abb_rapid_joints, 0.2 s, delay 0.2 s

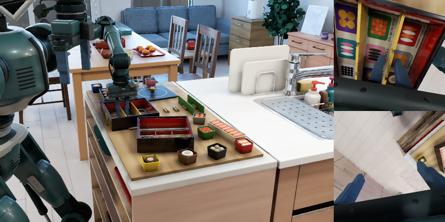R joints -21 135 47 96 -46 99 -143, 391 -273 359, 0 0 -100, 0 100 0, 110. L joints 108 66 -121 132 -94 74 5, 330 254 45, 0 -1 -100, -86 -51 0, 22. Torso joints 375. Base. Camera 750 -1057 590, -17 92 -37, 98 18 0
T_ROB_R: MoveAbsJ [-21.4,135.1,46.5,96.5,-46.5,98.6,-143.3], vmax, fine, tool0;
T_ROB_R: g_MoveTo 110.0;
T_ROB_L: MoveAbsJ [108.5,66.3,-121.3,131.9,-93.9,74.2,4.5], vmax, fine, tool0;
T_ROB_L: g_MoveTo 22.0;
Set_torso [374.7];
Set_base [0.0,0.0,0.0];

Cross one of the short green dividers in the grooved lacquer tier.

T_ROB_R: MoveAbsJ [-21.5,135.2,46.6,96.3,-46.4,98.7,-143.4], vmax, fine, tool0;
T_ROB_L: MoveAbsJ [116.2,67.3,-118.4,129.8,-84.7,80.4,0.1], vmax, fine, tool0;
Set_base [-0.1,0.0,0.0];
